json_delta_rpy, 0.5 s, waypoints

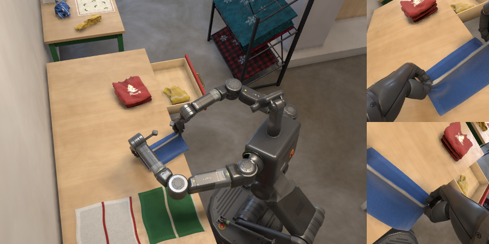R 522 122 839, -32 6 -95, 93 -19 -33, 0, tips 16 44 122, 22 56 125, 4 53 124, -13 51 122, -27 53 110. L 581 353 838, -36 -7 -93, -87 38 31, 0, tips 15 -46 121, 20 -59 125, 4 -58 124, -12 -54 122, -28 -55 109. Base. Camera -104 1069 2383, 33 -52 -78, -80 -60 6

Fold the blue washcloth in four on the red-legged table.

{"right": {"position": {"x": 31.2, "y": -8.7, "z": -23.8}, "rotation": {"roll": 0.7, "pitch": 2.6, "yaw": 0.0}, "thumb": {"thumb_x": 1.0, "thumb_y": 13.3, "thumb_z": -5.8}, "index": {"index_x": -1.2, "index_y": -10.0, "index_z": -4.1}, "middle": {"middle_x": 0.3, "middle_y": -2.1, "middle_z": -1.2}, "ring": {"ring_x": 0.0, "ring_y": 0.4, "ring_z": 0.0}, "little": {"little_x": -0.1, "little_y": 0.4, "little_z": 0.0}}, "left": {"position": {"x": 23.5, "y": -6.1, "z": -21.8}, "rotation": {"roll": 1.7, "pitch": 3.3, "yaw": 0.1}, "thumb": {"thumb_x": 1.9, "thumb_y": -12.8, "thumb_z": -5.9}, "index": {"index_x": -0.5, "index_y": 12.3, "index_z": -4.6}, "middle": {"middle_x": -0.4, "middle_y": 2.0, "middle_z": -0.9}, "ring": {"ring_x": 0.0, "ring_y": 0.1, "ring_z": 0.0}, "little": {"little_x": 0.1, "little_y": 0.0, "little_z": 0.0}}, "base": {"forward": 0.0, "left": 0.1, "turn_left": 0.0}}
